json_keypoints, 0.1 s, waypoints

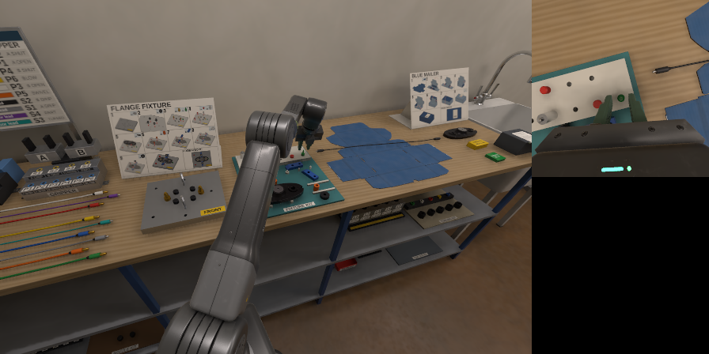R 625 -589 74, 35 -13 -93, -34 -94 0, 29. Camera -92 -41 627, 69 -34 -63, -45 -89 0
{"arm": {"points": [582.7, -573.9, 185.4, 633.4, -566.1, 74.2, 616.9, -611.9, 74.1]}}

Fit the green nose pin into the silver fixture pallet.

{"arm": {"points": [583.5, -573.7, 161.9, 634.1, -565.9, 50.6, 617.6, -611.7, 50.6]}}
